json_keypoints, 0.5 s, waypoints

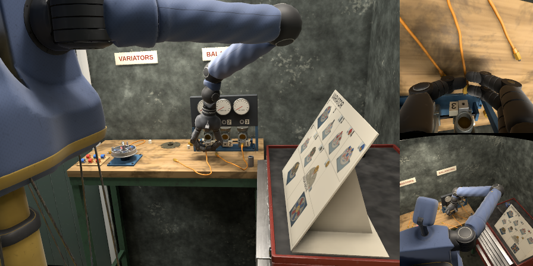R 758 -165 34, 8 20 -98, -35 92 16, 0, tips 0 -11 161, 15 7 160, -15 12 161. Base. Camera -548 -873 579, 83 47 -30, 47 -88 -7
{"arm": {"points": [749.1, -188.5, 151.8, 761.8, -174.2, 32.9, 754.9, -155.7, 36.1], "thumb": [0.0, -11.3, 160.6], "index": [15.2, 7.4, 160.4], "middle": [-15.2, 12.3, 161.0]}, "base": [0.0, 0.0, 0.000]}

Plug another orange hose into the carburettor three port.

{"arm": {"points": [748.8, -189.4, 152.2, 761.4, -174.9, 33.3, 754.4, -156.5, 36.5], "thumb": [0.0, 2.6, 151.6], "index": [15.2, -0.8, 155.3], "middle": [-15.2, 0.3, 155.0]}}
